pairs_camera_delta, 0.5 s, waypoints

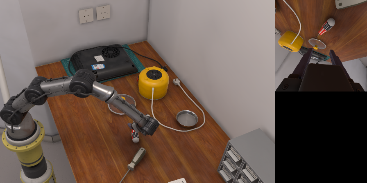R -9 133 1370, -23 2 97, -83 51 -21, 52. Camera 1934, 3 -73 -69

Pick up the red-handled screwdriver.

position x=-2 y=+32 z=+41 rotation rx=+7.8 ry=+5.0 rz=+29.8
